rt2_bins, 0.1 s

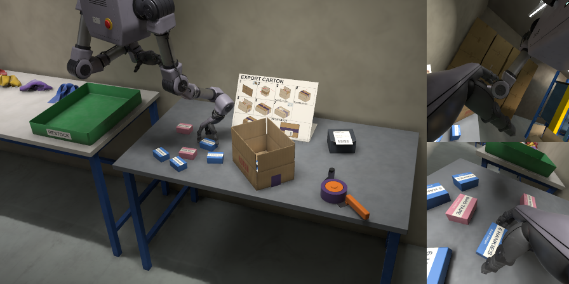R 257 -210 817, -22 -21 -95, -18 97 -17, 92, tips 15 -7 124, 25 100 125, 5 101 125, -11 40 66, -27 38 60. L 111 15 1224, -75 -64 -18, -53 74 -42, 96, tips 15 12 123, 26 -104 125, 5 -107 125, -16 -107 121, -40 -102 103. Base. Camera -1082 -1625 2043, 59 61 -54, 69 -72 -7

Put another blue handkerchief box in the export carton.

0 128 128 126 128 128 128 54 128 131 128 128 125 128 128 125 128 128 128 128 128 128 128 128 128 128 128 128 128 0 128 128 128 128 128 128 128 128 128 128 128 128 128 128 128 128 128 128
